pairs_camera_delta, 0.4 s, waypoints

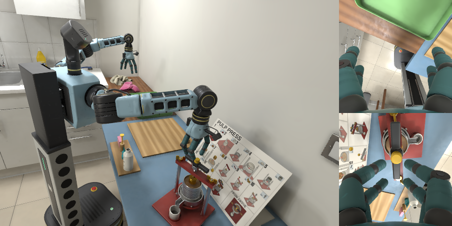R 93 146 715, -9 89 45, -75 23 -62, 28, tips 19 -22 131, 19 22 131, -19 21 131, -19 -21 131. L -308 -326 1430, -10 89 44, 75 36 -56, 112, tips 19 66 131, 19 -66 131, -19 -66 131, -19 66 131. Base. Camera 1508, 10 -89 -45

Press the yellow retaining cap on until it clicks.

R: position x=-1 y=+8 z=+4 rotation rx=-0.1 ry=+0.0 rz=+0.0 grip=-3 thumb thumb_x=+0 thumb_y=+1 thumb_z=+0 index index_x=+0 index_y=-1 index_z=+0 middle middle_x=+0 middle_y=+0 middle_z=+0 ring ring_x=+0 ring_y=+1 ring_z=+0 | base forward=+0 left=+0 turn_left=+0.0
